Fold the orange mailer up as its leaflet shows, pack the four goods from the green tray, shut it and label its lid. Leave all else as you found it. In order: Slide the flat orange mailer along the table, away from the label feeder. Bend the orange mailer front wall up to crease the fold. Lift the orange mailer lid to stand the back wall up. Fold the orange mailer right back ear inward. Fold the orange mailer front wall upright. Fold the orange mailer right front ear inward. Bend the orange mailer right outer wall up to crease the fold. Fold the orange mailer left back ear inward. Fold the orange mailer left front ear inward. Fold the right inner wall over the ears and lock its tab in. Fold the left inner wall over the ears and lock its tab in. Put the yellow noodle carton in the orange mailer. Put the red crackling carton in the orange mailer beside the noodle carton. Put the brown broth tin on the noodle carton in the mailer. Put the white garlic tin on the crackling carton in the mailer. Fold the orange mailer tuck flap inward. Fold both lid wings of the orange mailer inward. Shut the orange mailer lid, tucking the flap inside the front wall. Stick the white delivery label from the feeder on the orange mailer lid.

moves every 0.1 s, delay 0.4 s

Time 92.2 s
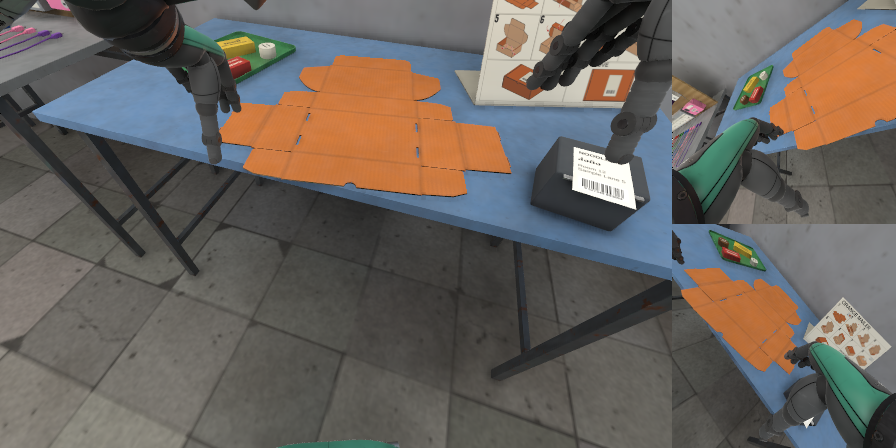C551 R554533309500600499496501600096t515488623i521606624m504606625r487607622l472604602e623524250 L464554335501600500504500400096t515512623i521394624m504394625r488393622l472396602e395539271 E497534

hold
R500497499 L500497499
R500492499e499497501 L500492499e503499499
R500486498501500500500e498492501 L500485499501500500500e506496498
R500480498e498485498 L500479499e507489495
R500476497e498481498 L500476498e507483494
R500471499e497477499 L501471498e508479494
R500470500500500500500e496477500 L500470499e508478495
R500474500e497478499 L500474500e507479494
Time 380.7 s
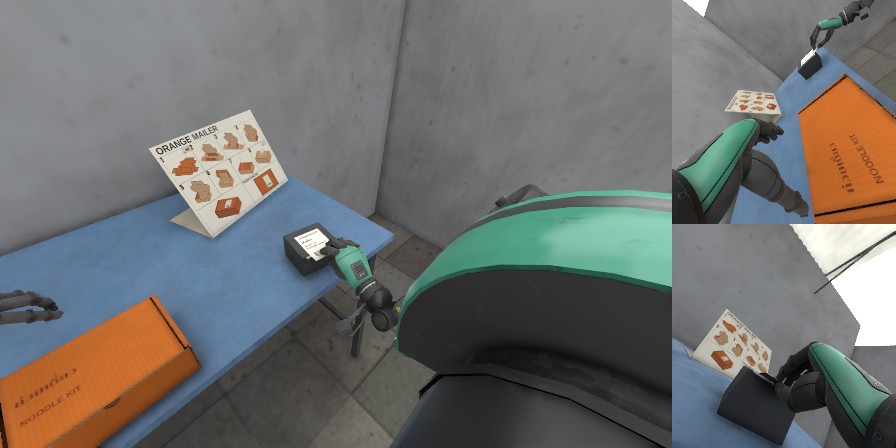C538 R500631382447541574476409533000t516544622i521555625m504556623r488555622l473556609e572562329 L377611310496594533447526419096t515512623i521394624m504394625r487393621l472395602e396570200 E453536

R504491493
R507488489
R509485487i499490496m501497499
R511483485
R512482484
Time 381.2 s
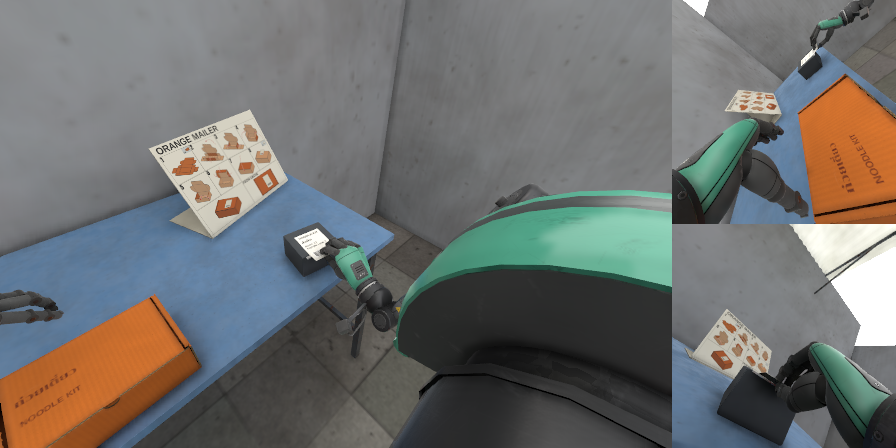C538 R500630382447541574476409534000t516544622i521555624m504556623r488555621l473555609e573560328 L377611310496595532447526419096t515512623i521394624m504394625r487393621l472395602e396570200 E453536

R513482483
R512483484
R508488489
hold
hold
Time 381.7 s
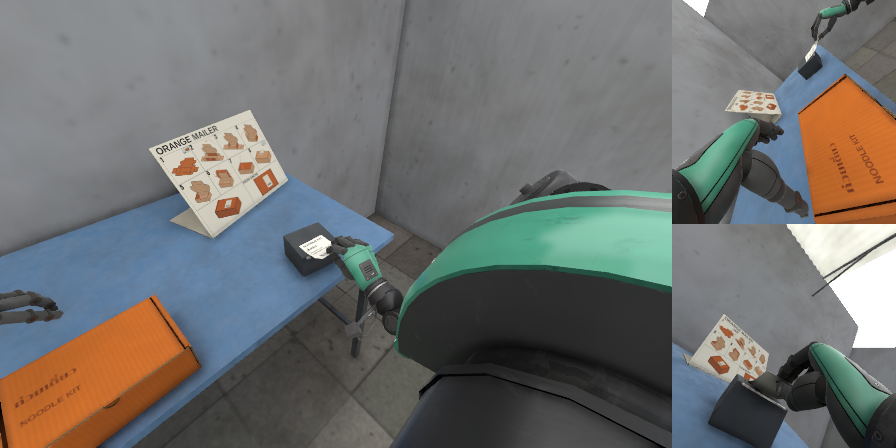C538 R505622375448541574476409534000t516545622i522555624m505557624r488553621l473555609e580553327 L377611310496594533447526419096t515512623i521394624m504394625r487393621l472395602e396570200 E453536

hold
hold
hold
R501500499
hold
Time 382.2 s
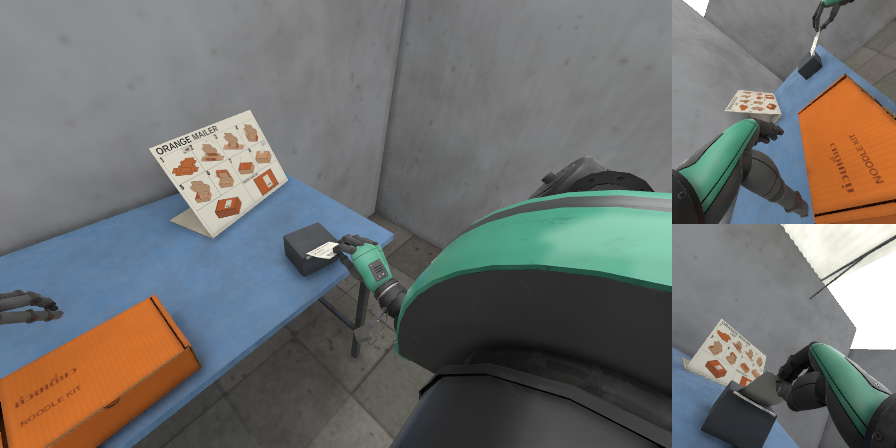C538 R508618371447541574476409534000t516545622i522555624m505557624r488553621l473555609e582550326 L377611310496594533447526419096t515512623i521394624m504394625r487393621l472395602e396570200 E453536

hold
Ri499490496m500495498r500499500
hold
hold
E507501
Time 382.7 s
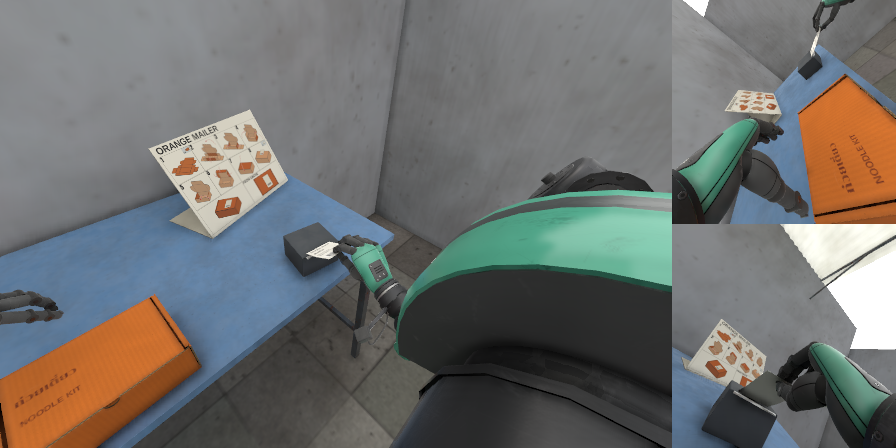C538 R508618371447541574476409534000t516545622i521555624m505557624r488553621l473555609e582550326 L377611310496594533447526419096t515512623i521394624m504394625r487393621l472395602e396570200 E453536

E530504
E563509
E598514
E625518
E638520
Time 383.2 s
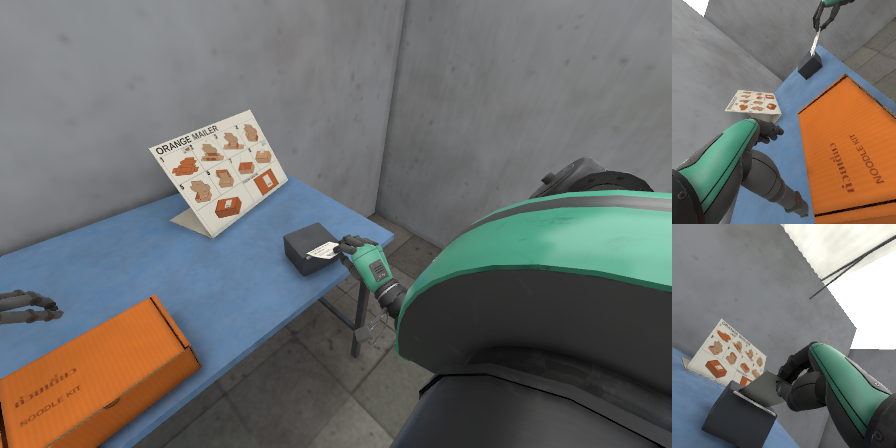C538 R509618371448541575477409534000t516545622i522555624m504556624r488552621l473555609e583550325 L377611311497594533446526420096t515512623i521394624m504394625r487393621l472395602e396570202 E454536

E635519
E615516
E582512
hold
hold
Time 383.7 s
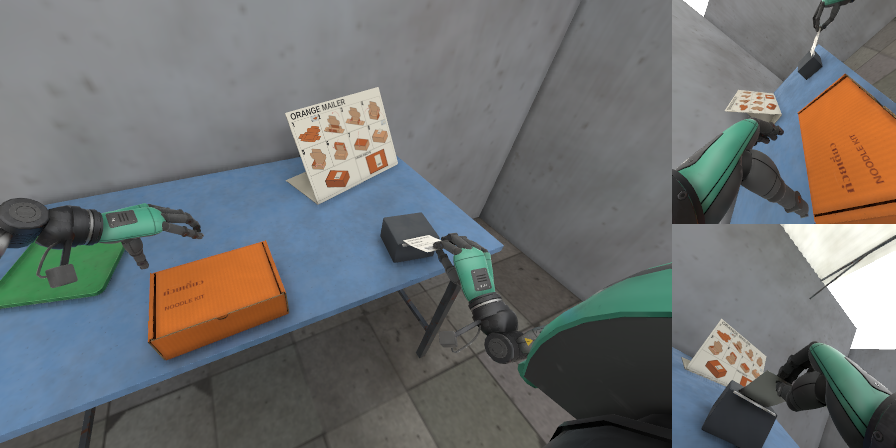C543 R571617353486541590494409541000t516545622i522555624m504556624r488552621l473555609e617548279 L426609357511594531416526452096t515512623i521394624m504394625r487393621l472395602e395568251 E480540

hold
hold
hold
hold
hold
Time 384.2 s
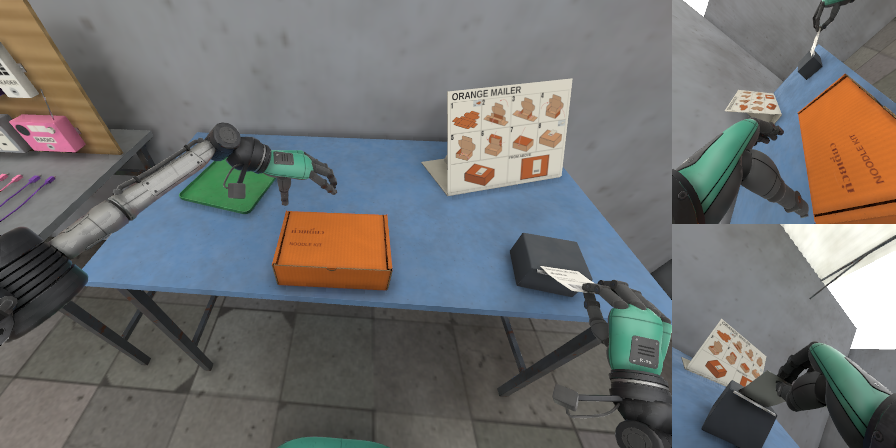C546 R616615313525541588511409540000t516545622i522555624m504556624r488552621l473555609e627547227 L486608377523594523404526490096t515512623i521394624m504394625r487393621l472395602e413567292 E504544

R480493507503499499500 L500499499499500502500t500498500i499504501m500501500r500503500l500502501
R460488514506497498500t502511496i499489496r500499500 L500499498498500503500t500494502i499507502m501502500r500506500l500504502
R443485519508496497500e494521521 L500499498497499504500t500496501i500505501m500505500l500503502
R439487521508496497500e492524526 L500500498497499504500t500493502i500503501m500501500r500505500l500504502
R435490522508496497500t502513495r500499500l500499500e488528530 L500499498497499504500t500490502i500503501m500501501
R435493521507495498500 L500499498496500504500t500495500i500504500m500504500r500505500l501500500
R435494521507496498500 L500499498497500504500i500503499l500499500
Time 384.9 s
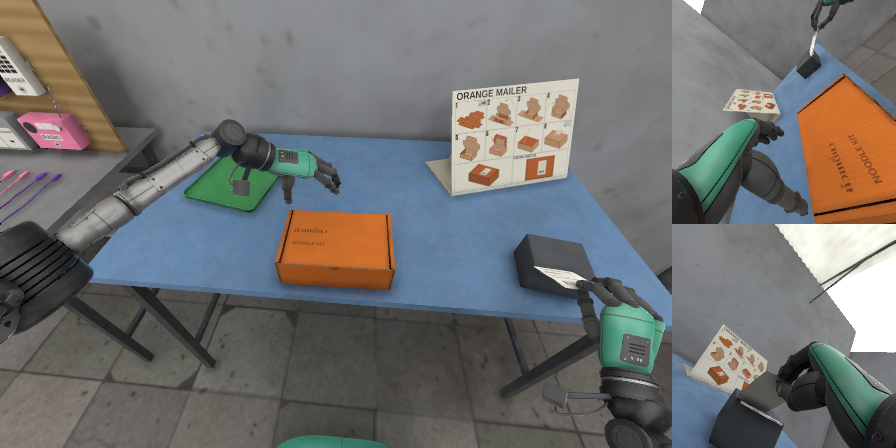C546 R606612316524536590509407535000t516545622i522554625m504556624r488552621l472555609e626551230 L487608376521595522403523491096t515509624i521399625m504395625r487398621l472398604e413566294 E505544

R434496520505496498500 L500500497497499504500t500501499m500506500r500506500l500502501
R434497520504496499500i498488495m500495498r500499500l500499500e473531533 L500499497497499504500t500498499i500502499m500505500l500502501
R434497520503496499500e470528533 L500498498497499504500t500496500i500505500m500505500r500505500l500504502
R434497520503496500500e466527532 L500499498497499504500i500506500m500505500l500507503
R434497520502496500500e462525530 L500499498497499504500t500495500i500506500m500505500r500505500l500508503
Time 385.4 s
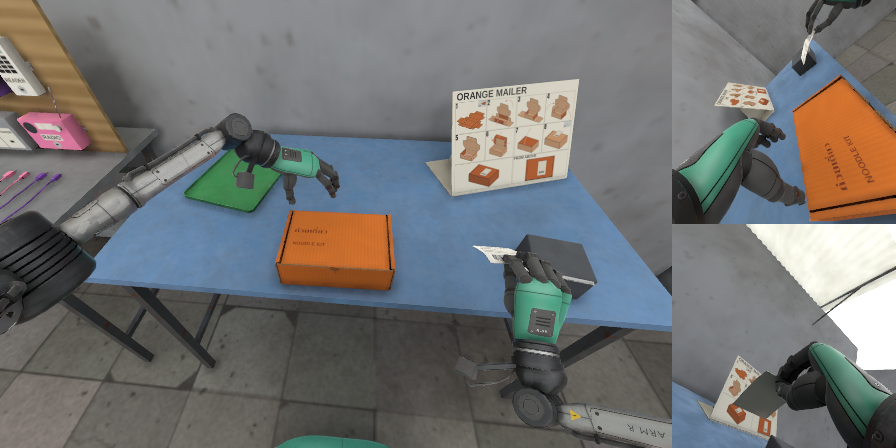C546 R577608326519525595503403524000t516545622i522554625m504556624r488551621l472554609e620563242 L487608375514598517402516489084t515501625i521404626m504400625r487403621l472400604e415564295 E505544

R435497520501496500500e459522528 L501499497497499504500i500505500m500505500l500503501
R434496520500497500500e457520527 L501499497497500504500t500496500i500506500m500505500r500506500l500504501
R434496519499497501500e454518525 L500499497497500504500t500496500m500505500l500505501
R436496519498497501500e453515522 L500500498497499504500t500496500i500506500m500505500r500505500l500508501
R445496517498497501500e458510517 L500499498497499504500t500496500m500505500r500504500
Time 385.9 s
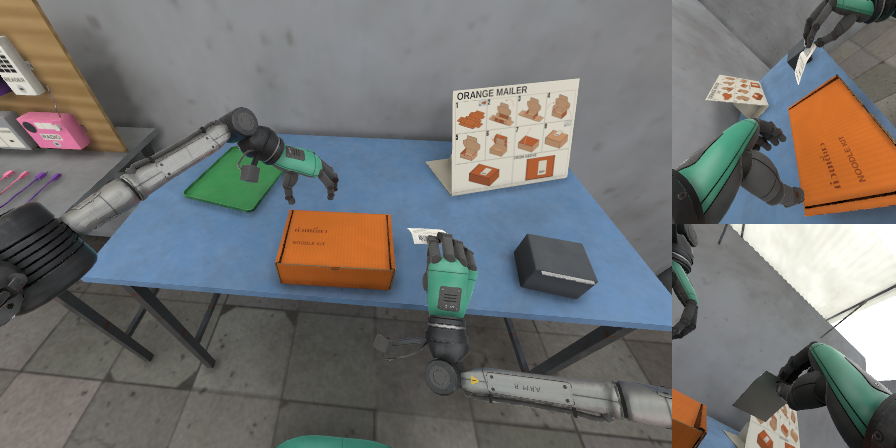C546 R540606338513518597501402518000t515544623i520554625m504556624r488550621l473553609e600580261 L486608374506599511401508486072t515496625i521411625m504408625r487411621l472409608e416561297 E505544

R457498512498498501500e465507512 L500499497497499504500t500496500i500505500m500505500r500505500l500504500
R476506506e477505506 L500499497498499504500t500496500i500504500m500505500l500503500
R491513502 L501499497498499504500t500496500i500505500m500505500r500505500l500505500
R500518500 L501499497497499504500t500496500i500504500m500505500
R501517500 L501499497497499504500t500496500i500505500m500505500r500505500l500504500
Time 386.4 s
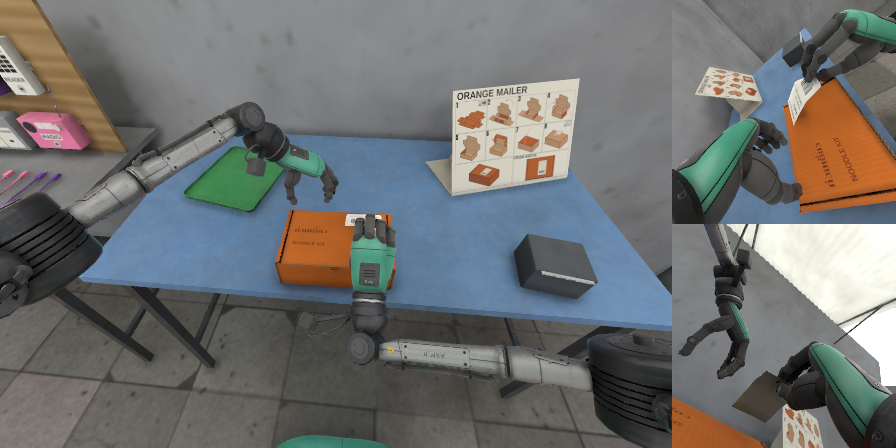C546 R511605347509520598501402520000t515544623i520554625m504556624r488550621l473553609e581586270 L486608372500600507401501485060t515491624i521418625m504415625r487417621l472416609e418560298 E505544

R500511500 L501499498497499504500t500496500i500504500m500505500r500504500l500504500
L500499498498499504500t500496500i500504500m500505500r500505500l500505500
L500499497498499504500t500496500i500504500m500505500r500504500l500504500
R501500499 L500500497498499504500t500495500m500504500l500503500
L501500498498499503500t500495500
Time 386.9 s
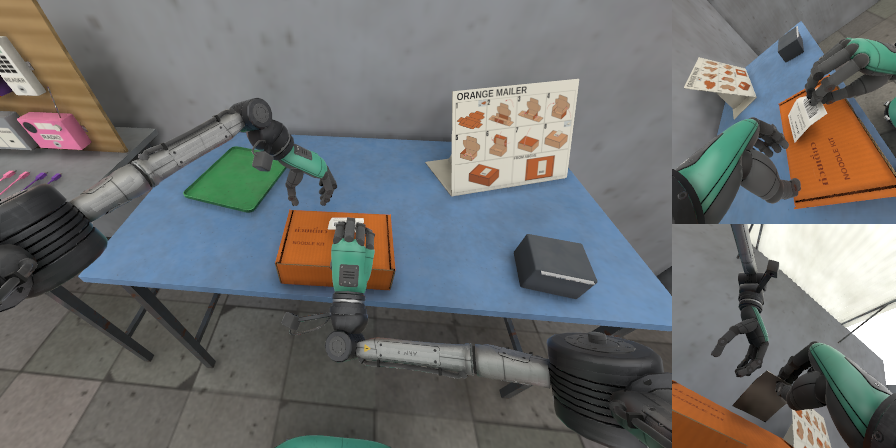C546 R505611349508521597501402521000t515544623i520554625m504556624r488550621l473553609e573589271 L486607371492600501402492483046t515485624i521425625m504424625r487424621l473422609e420558300 E505544

Lt500499500i501500500
Lt500495499i500503500m500502499
Lt500498500i500500501m500501500
Lt500496500i500501500
R499503500502500501500 L505502499t500500501i500499500m500499500
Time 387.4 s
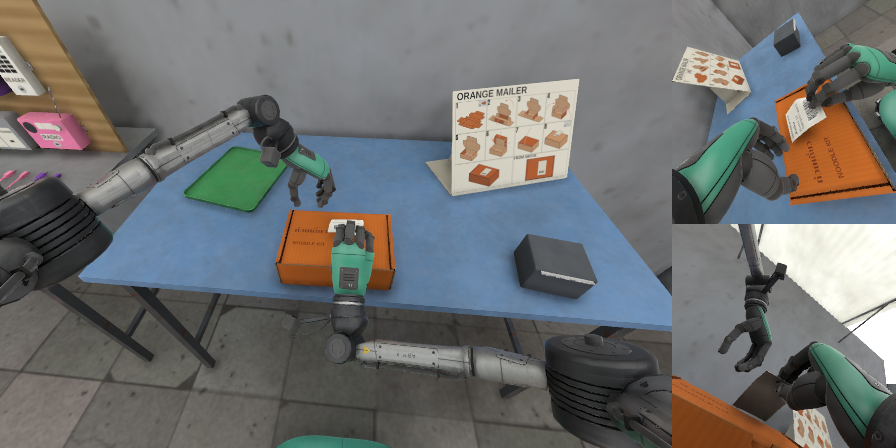C546 R505612348508521597501402521000t515544623i520554625m504556624r488550621l473553609e573589271 L486607369486599498403486482034t515479625i521430625m504430625r487429621l473427609e421557301 E505544

R498508498507500501500 L514508498
R498511497508501500500 L522514497t500501500
R498510497506501500500 L525516496
R498507498500500501500 L524515496
R499506498494500501500 L520515496
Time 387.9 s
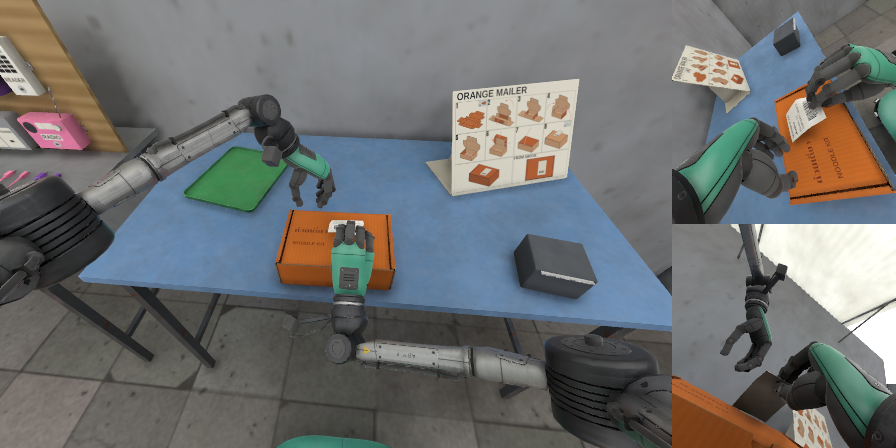C546 R505613349508519598502402519000t515544623i520554625m504556624r488550621l473553609e571590270 L487608369486599498403486482030t515476625i521431625m504430625r487429621l473428609e423557301 E505544

R500505498489500501500 L515514497
R500504498488500501500 L509514498
R500504498488500501500 L506513498
R500504498488500501500 L504513499
R500504499490500500500 L503510499
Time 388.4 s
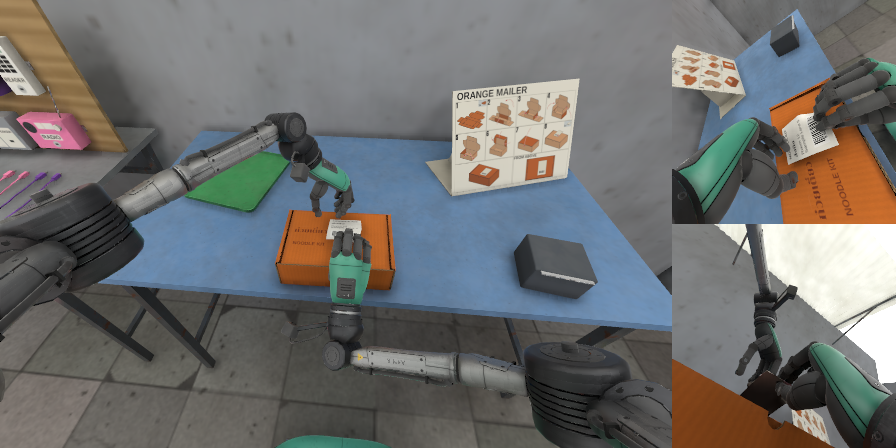C546 R504617347509517598503402517000t515544623i520554625m504556624r488550621l473553609e569592269 L498616367486599497403486482031t515476625i521430625m504430625r487429621l473428609e430560302 E505544

L502505499
hold
hold
L499502500i500498501
L499503500m500500501
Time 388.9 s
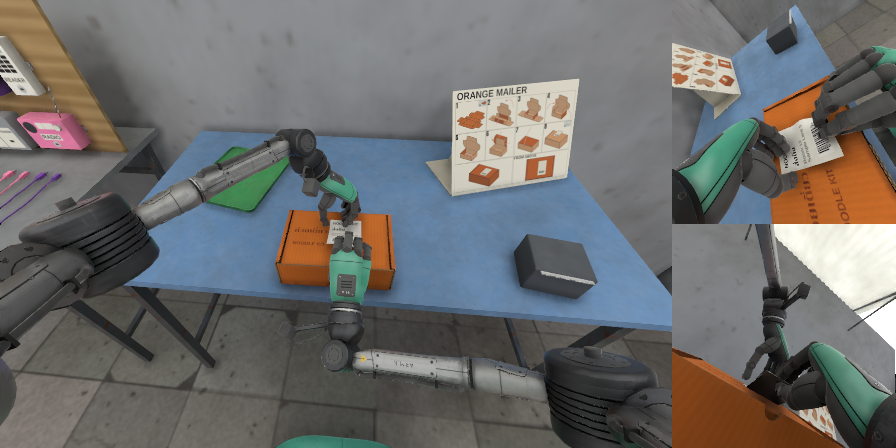C546 R504620346508535593504406535000t515544623i520554625m504556624r488550621l473553609e573592268 L501621367486599497403486482031t515476625i521431625m504430625r487429621l473428609e432562302 E505544

L499505500i500497501
hold
L499506499i501496500
Li501495501
Li501494501
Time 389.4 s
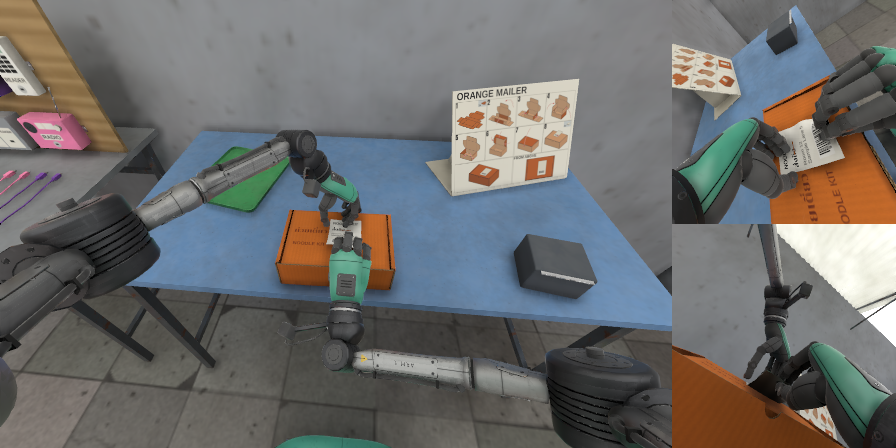C546 R504620346508536593504407536000t515544623i520554625m504556624r488550621l473553609e573592268 L501622367487599498403486482030t515476625i521432625m504430625r487429621l473428609e433563302 E505544

Lm500498501
Rm500496499r500499500 Li500493501
hold
Li500492501m500498501
Lm500498501
R500499500t501507497i500494497m500498499 L499506500i500492501m500497501
R500498500t500501500i500501500m501500500 Li500492501
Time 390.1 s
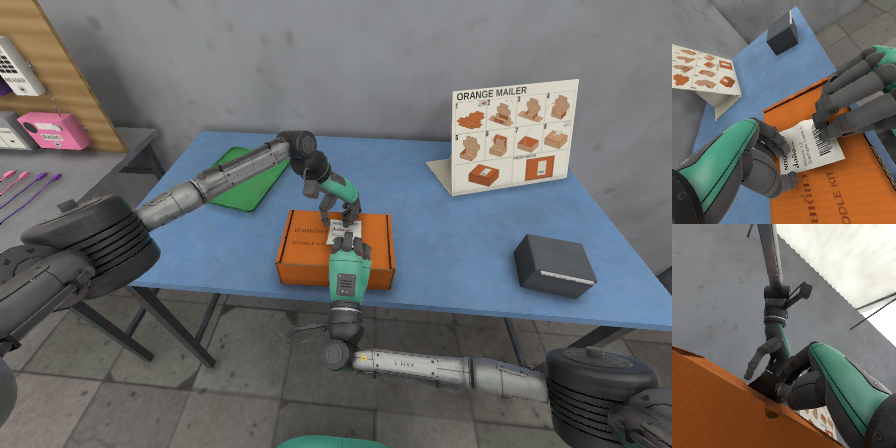C546 R504620347508536593504407536000t515544623i520554625m504556624r488550621l473553609e573592268 L502622367487599498403487482030t515476625i521433625m504431625r487429621l473428609e432563302 E505544

R500497500t500499500m500501500r500501500l500501500
R500497500t500498500i500502500m500502500r500502500l500502500 Li500491502
R500497501t500500499i500501500m500501500l500501500 Lm500497502
Rt500500499m500502500r500502500l500502500 Li500491502
R500498500t500496499i500505500m500505500r500506500l500506500 Li500490502
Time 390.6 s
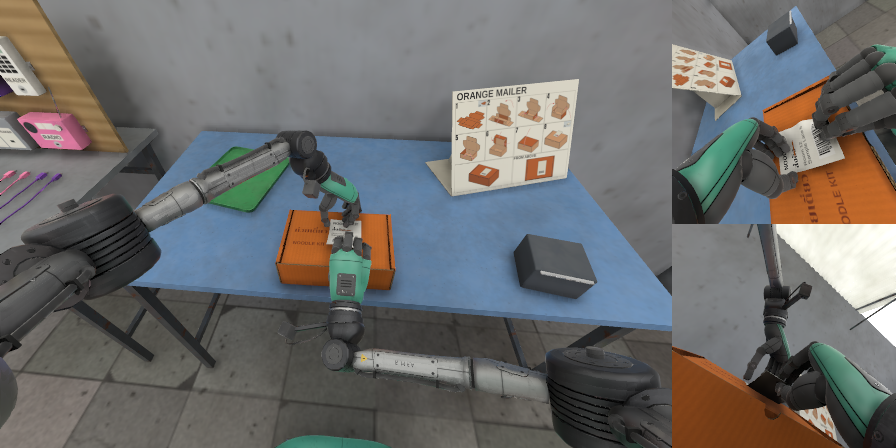C546 R504620347509536593504407536000t515543623i520555625m504556625r488549621l473553609e573592268 L502622367487599498402487482030t515476625i521432625m504431625r487429621l473428609e433563302 E505544

R500497498t500491500i500506500m500505500r500512501l500511500
R500497494t500491501r500509500l500508500e503498501
R500498489t500492501i500504501m500503501r500508501l500506500 Li500489502m499496502
R499499484t500496500r500504500l500503500
R498499481
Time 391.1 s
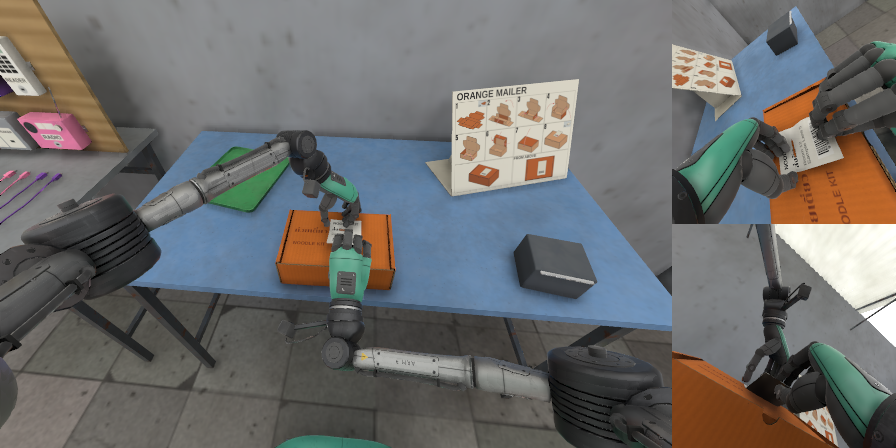C546 R504618347508536593504407536007t515537623i520558625m504560624r488554621l473558609e574591268 L502622367487599498402487482030t515476625i521432625m504431625r487429621l473428609e433563302 E505544

R498498480i501501500m500502500r500502500l500502500 L498507500
R499496481t499503499 L497506500m500497501
R505491479t499501499i500504500m500504500r500503500l500503500 Li499491501
R515483476t499501499i500503500m500503500r500503500l500503500 Lm500499500
R525478475t500497499i500505500m500505500r500505500l500505500e533490492
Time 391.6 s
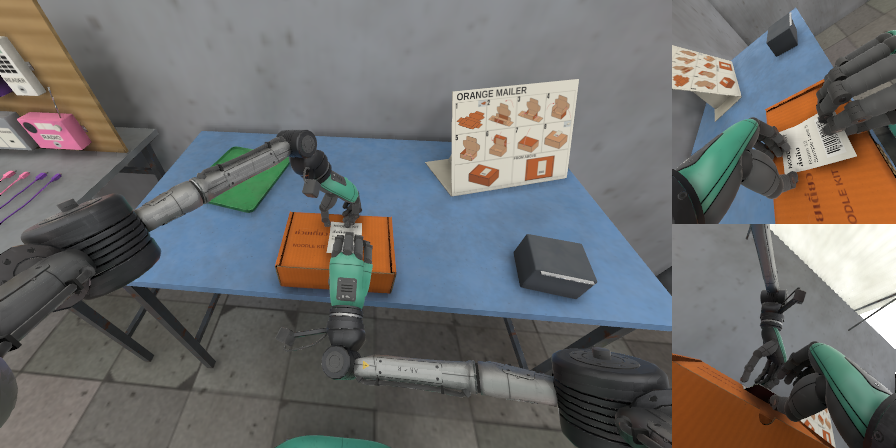C546 R504618342509536593504407536025t515524625i520564626m504564625r488564621l473566609e575592267 L502621367488599498402487483032t515476625i522430626m504429626r487429621l473428609e432563302 E505544

R529475477m500503500e535487492 Li500496500
R523480483e527489493 Lm500501500
R512489492 Li500497500m501501499
R503497499 Li500497500m501501499
L498506500i500498500
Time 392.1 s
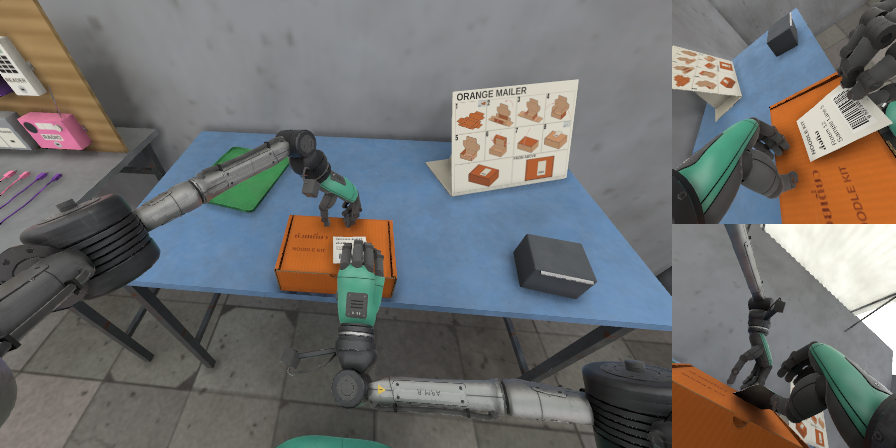C546 R509611332508536593504407536028t515525624i521567625m504568625r488568621l473570609e584590264 L502621367488599498402487482034t515476624i521426626m504428626r487429621l473428609e432563302 E505544

Rt500500501 Li500499500m500501500
L498506500
L498507500i500500501
R500501501t501501501 Li500501501
hold
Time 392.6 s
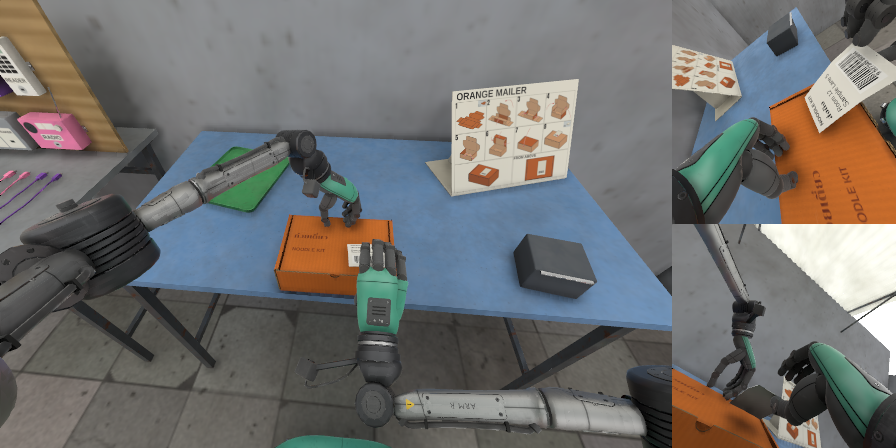C546 R515606327508536593504407536032t515523623i521570625m504570625r488570622l473572609e591587262 L502621367487599498402487482033t515476624i521427625m505429625r487429621l473428609e432563302 E505544

hold
Rt500501500 Li500501500
hold
hold
Rt500501499 Li500501500
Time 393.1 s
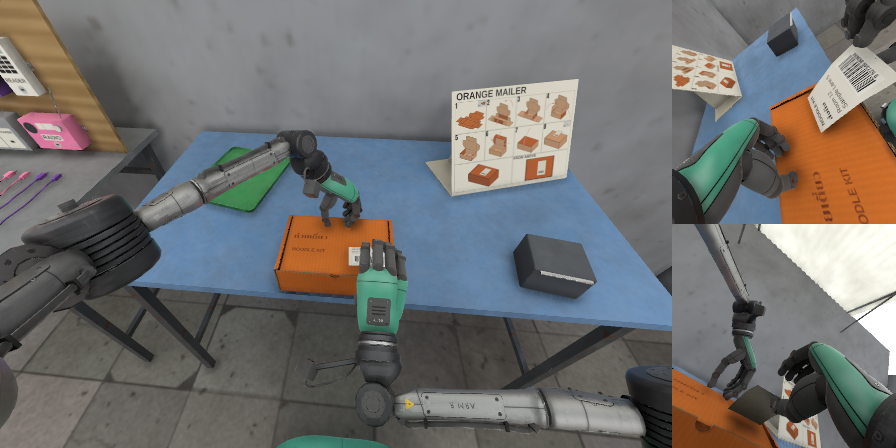C546 R515606327508536593504407536032t515523625i521570625m504570625r488570622l473572609e591587262 L502621367488599498402487482032t515476624i521428626m504430625r487429621l473428609e432563302 E505544

Li500502500
hold
hold
Rt499499500
Li500503500
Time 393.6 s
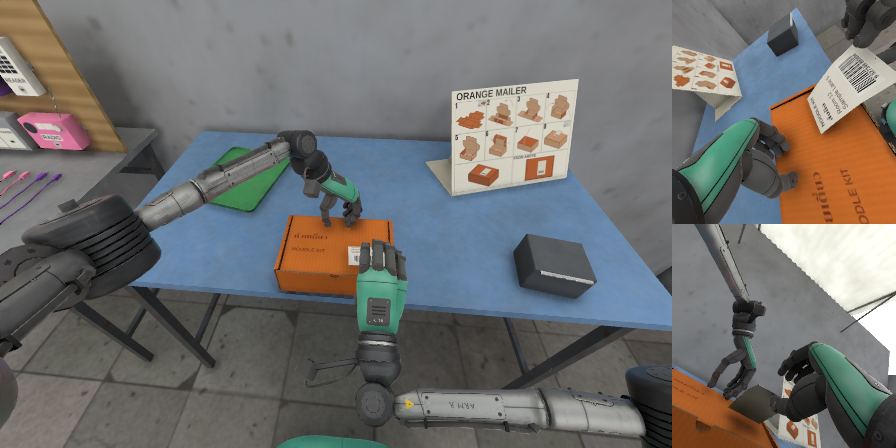C546 R515606327508536593504407536031t515524625i521570625m504570625r488570622l473572609e591587262 L502621367488599498402488482032t515476624i521429625m504430625r487429621l473428609e432563302 E505544

hold
hold
hold
R499500502i500499500r500496500l500496500 L496498500i500503500
Rt501505500i500497500m500499500r500494500l500494500 L495489499
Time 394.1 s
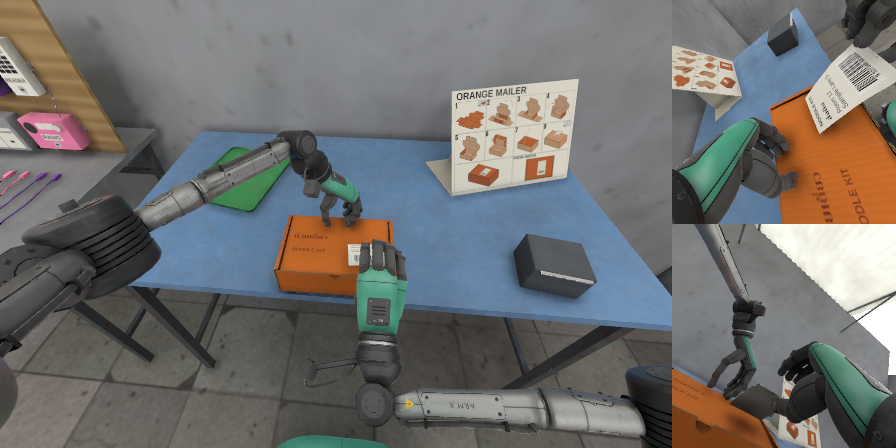C546 R515606327508536593504407536031t515524624i521570625m504570625r488570622l473572609e591587262 L502621367488599498402488482032t515476624i521429625m504430625r487429621l473428609e432563302 E505544

Rt501510498i500494499m500497499 L492483499
R499499500t501510498 L489481498i500499500
R499499500t501511497i500494498m500497499 L484484497
Rt500505499i500498499m500499500 L482486497
R500499501t500505499i500498499m500499500 L479488497500501501500i500499500
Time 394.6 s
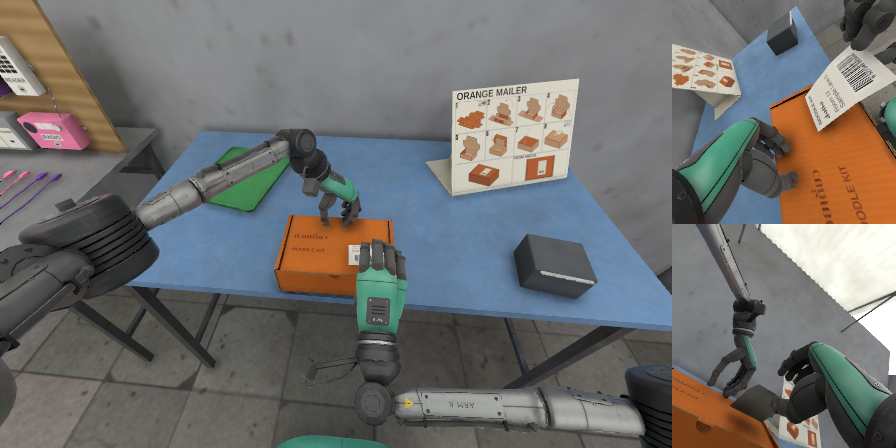C546 R515606327508536593504407536030t515524624i521569625m504570625r488567622l473569609e591587262 L501620367487599497403486482031t515476624i521432625m504430625r487429621l473428609e432562301 E505544

Rt500499500i500501500 L479487497
R500499501t500502499i500499500 L480487497
R499500501t500502499m500499500 L482488497499500500500
Rt500506498i500495499m500496499r500498500l500498500 L488492497
Rr500496500l500496500
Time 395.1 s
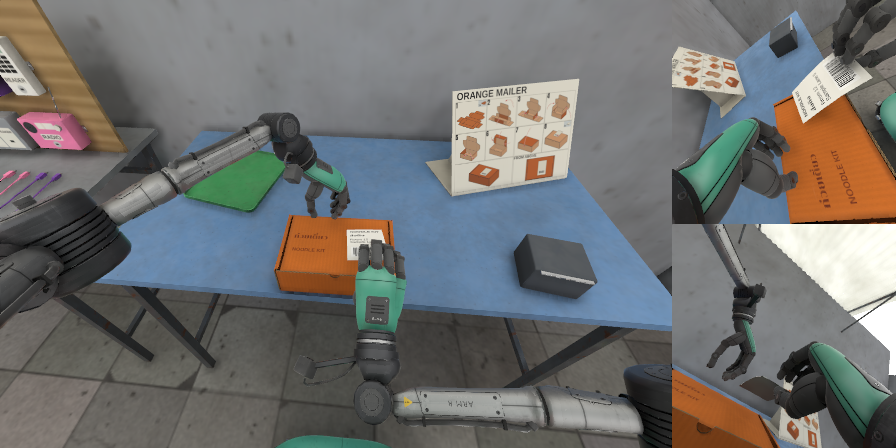C546 R515606327508536593504407536012t516537622i521562624m504566624r488565621l473567609e591587262 L493612366486599498403486482031t515476624i521431625m504430625r487429621l473428609e424560300 E505544

Rt500504499i500496499m500496499r500496500 L500500500
Rt500500501i500499500m500498500r500497500l500497500
Rt500501500i500499500r500498500
R500499500t500502500i500499500m500499500
Rt501504499i499497500m500498500r500498500l500498500
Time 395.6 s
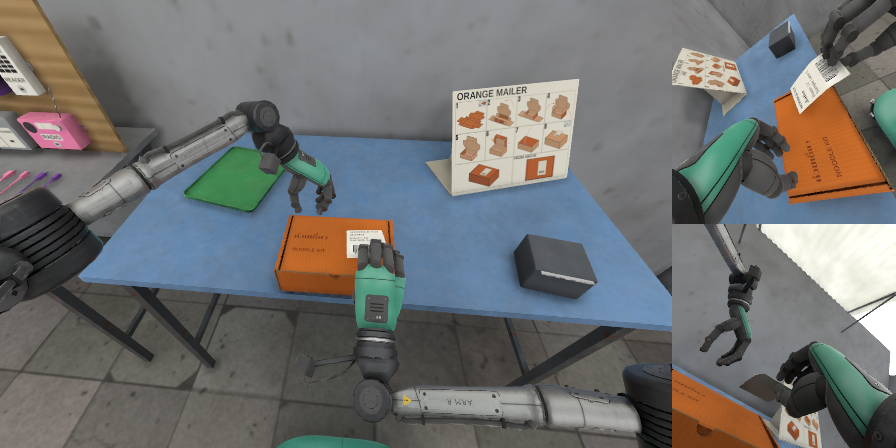C546 R514606328508536593504407536003t516542620i521558623m504563624r488562622l473564609e591587262 L486608364486599498403485483031t515476624i521430625m504430625r487429621l473428609e418559299 E505544

hold
Ri500497500m500498500r500498500l500498500
R499501502501500500500t500503499i500496499m500497500r500498500l500498500
R495503507505500500500t500504499r500498500l500498500
R490506513510500500500r500498500l500498500
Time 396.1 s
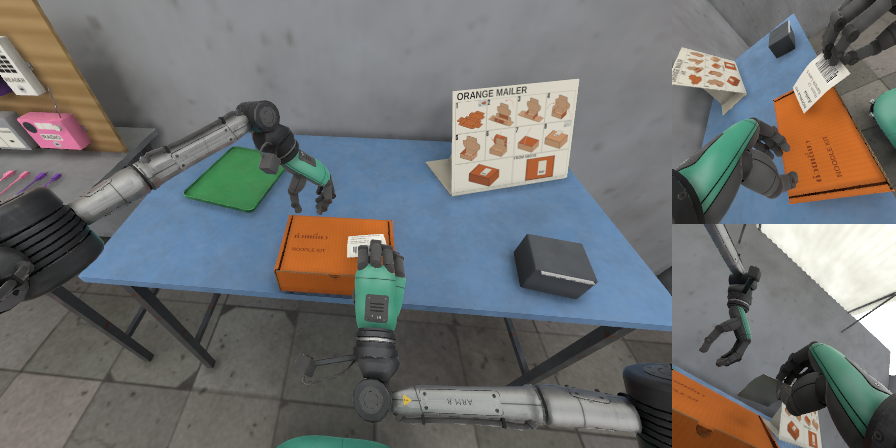C546 R514606328508536593504407536000t516544620i521557623m504561623r488559622l473562609e590587262 L486608365485599497403485483031t515476624i521430625m504430625r487429621l473428609e418559299 E505544

R488508518513500499500t500505499i500496499m500498500r500498500l500498500
R487509519514500499500
R487508519514500499500i500495499
R487508519514500499500t500506498i500494498m500497499r500498500l500498500
R487508519514500499500
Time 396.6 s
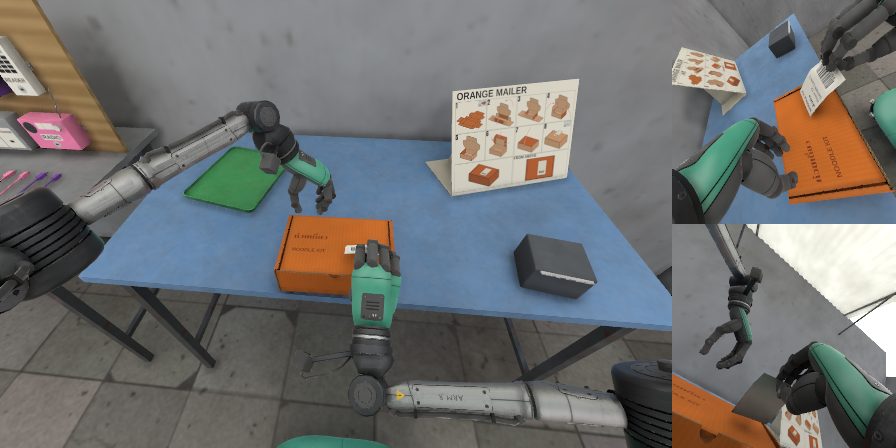C546 R513607331509530595504405530000t516544620i521555623m504558624r488556622l473558609e587588263 L486608365485599497403485483031t515476624i521430625m504430625r487429621l473428609e418559299 E505544

R488508518513501499500t501507497
R492505511508500499500i499494498
R497502504
R501500500500500500500
hold
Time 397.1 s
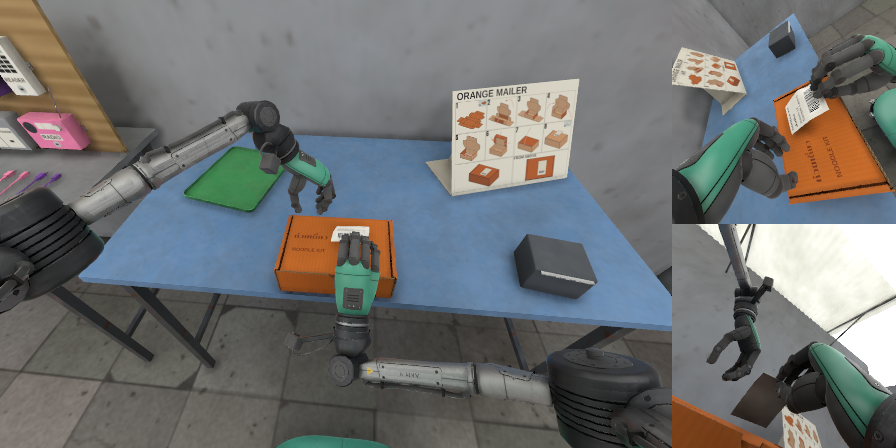C546 R506610341509505599502400505000t516544621i521555624m504557624r488554622l473556609e572592268 L486608365485599497403485483031t515476624i521430625m504430625r487429621l473428609e418559299 E505544

Ri500493498r500499500l500499500
hold
hold
Rt500508497
R500499499
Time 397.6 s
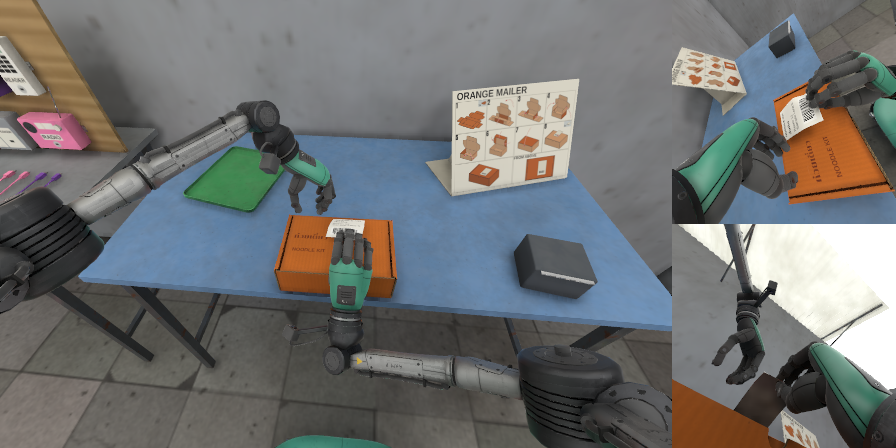C546 R504611344509498600501400497000t516545621i520555624m504557624r488553622l473555609e566593269 L486608365485599497403485483031t515476624i521430625m504430625r487429621l473428609e418559299 E505544

hold
hold
hold
R500505497497497502500 L510505498
R501510494494495503500 L520511497
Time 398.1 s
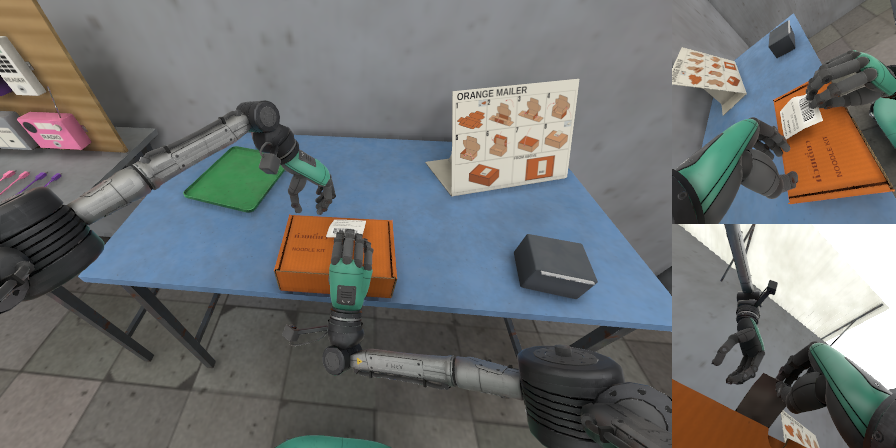C546 R504611343509498600501400498000t516544621i521555625m504557624r488552622l473554609e566593269 L486608365485599497403485483031t515476624i521430625m504430625r487429621l473428609e418559299 E505544

R502511493491495504500m500497500e512499498 L526515495
R502509495490496503500i499493497 L525514496
R500506497489498502500t501508497 L522514496e512503503
R499505498489499501500t501509497i500492497r500499500l500499500 L518514497e510503501
R499503498489500501500 L511513498e507504500
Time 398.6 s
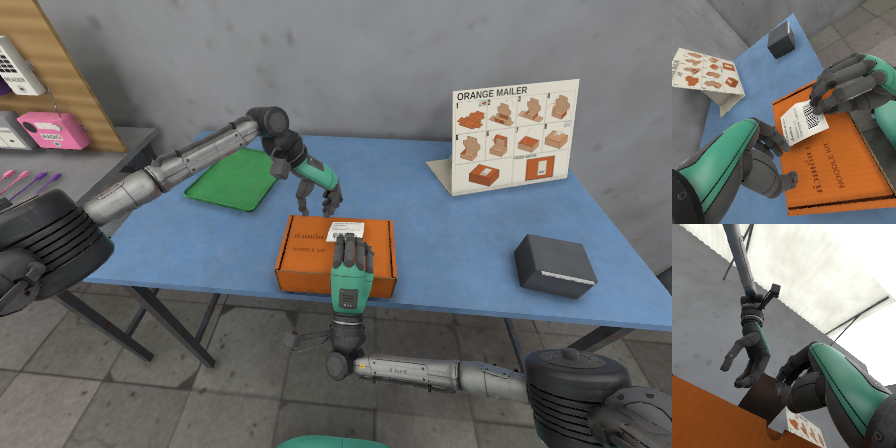C546 R504614342504505600505400505000t516544621i521555625m504557625r488552622l473554609e569593268 L492611364485599497403485483031t515476624i521430625m504430625r487429621l473428609e422560300 E505544

R500503498489500501500 L507513498501500499500e505505499
R500504498488500501500i499492497m500497498r500499500 L504514498
R500503499489500501500 L504513498
R500503499492500501500t500510496 L502509499
R500501500 L501503500
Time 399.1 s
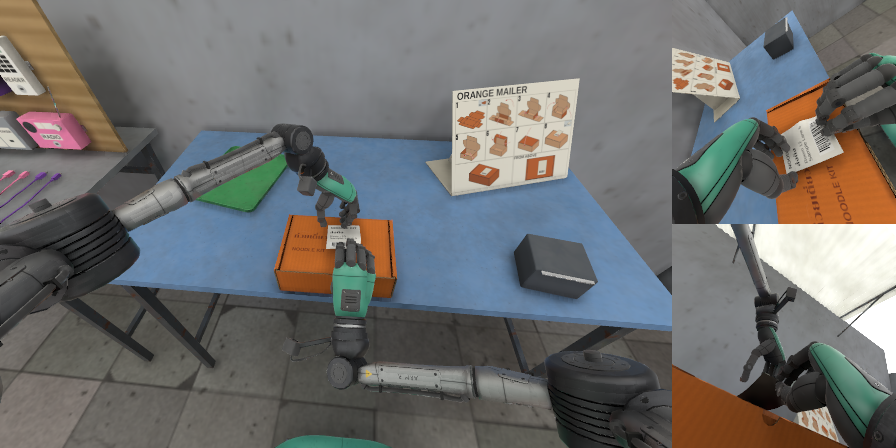C546 R504617340502522597507403522000t516544622i522555625m504557625r488552622l473554609e573592267 L500617362485599497403485483031t515476624i521430625m504430625r487429621l473428609e427562301 E505544

R500500500
hold
Li500498501
L499503500i500497501
L499505500m499498501
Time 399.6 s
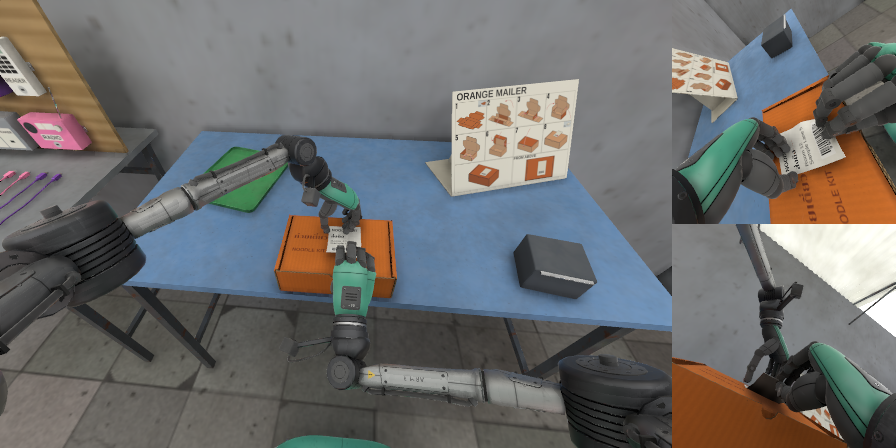C546 R504620340502535594509407535000t516545622i521555625m503557625r488551622l473554609e577592266 L501622362486599498402486483030t515476624i521432625m504431625r487429621l473428609e428564300 E505544

L499506500
L499507500i500496501
Li500495501
L498507500i500494501m500497501
Li500493501
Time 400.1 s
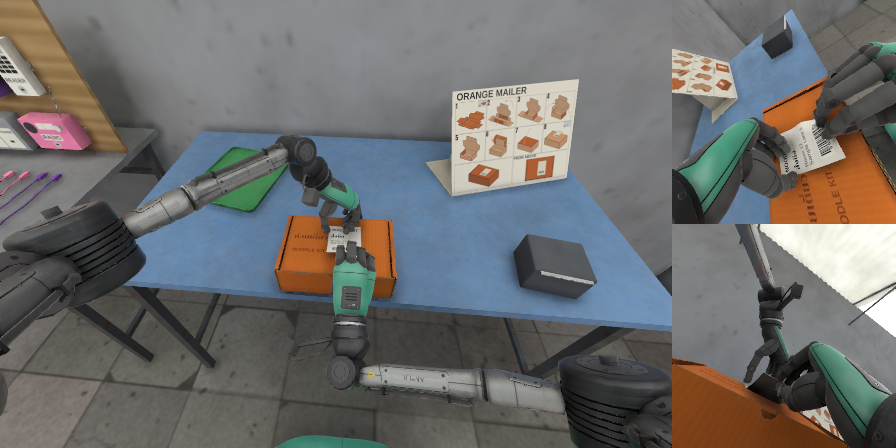C546 R504619340502535594509407535000t516545622i521555625m503557625r488551622l473554609e577592266 L502622362487599498402487483030t515476624i521433625m504431625r487429621l473428609e428564300 E505544

Li500492501m500496501
L498507500
Li500492502
Li500491502m500496502
Rt501507497i500493497m501498499 Lm500495502
Rt500502499i500498499m500499500 L498508500i500490502
Rt500499500i500501500m500501500r500501500l500501500
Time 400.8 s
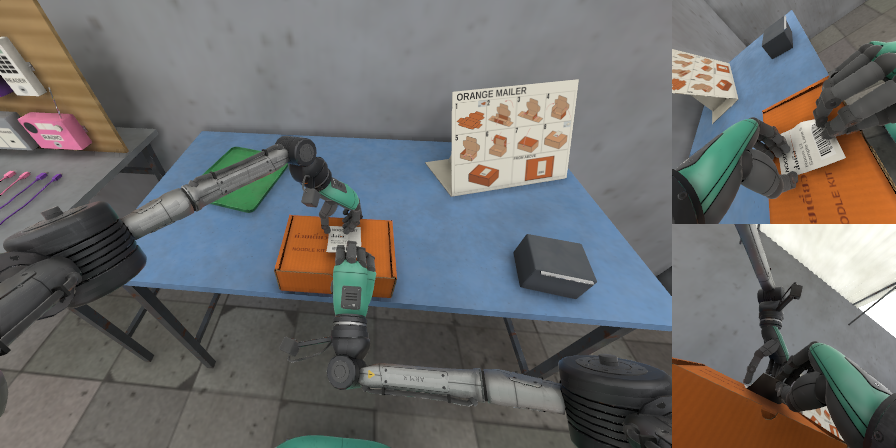C546 R504619340502535594509407535000t516545622i521555625m503557625r488551622l473554609e577592266 L502622362487599498402487483029t515476624i521433625m504431625r487429621l473428609e428564300 E505544

Rt500499500i500502500m499502500r500502500l500502500 Li500489502
Rt500498500i500502500m500502500r500503500l500503500 Lm500495502
Rt500498500i500503500m500503500r500503500l500503500
Rt500498500 L499508500499500502500i500489502
Rt500498500 Li500488502
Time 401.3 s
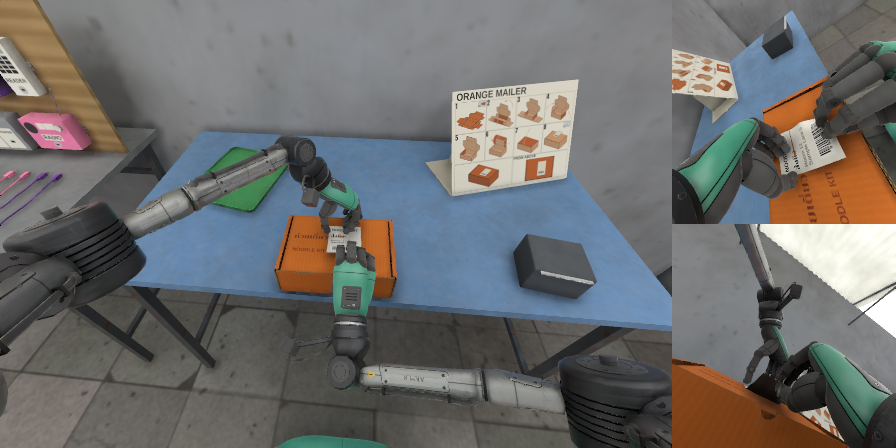C546 R504619340502535594509407535000t515543622i521556625m504558625r488552622l473554609e577592266 L502622362487599498402487483030t515476624i521432625m504431625r487429621l473428609e428564300 E505544

Rt500497500i500502500m500502500r500502500l500502500 Li500488501
R501499502t500493501i500503500m500502500r500508500l500507500
R501497503t500490501i500504500m500502500r500509500l500507500 Li500487501
R501495504t500488502i500504501m500503500r500509500l500508500 Lm500495502
R501495503t500489502i500503501l499505500
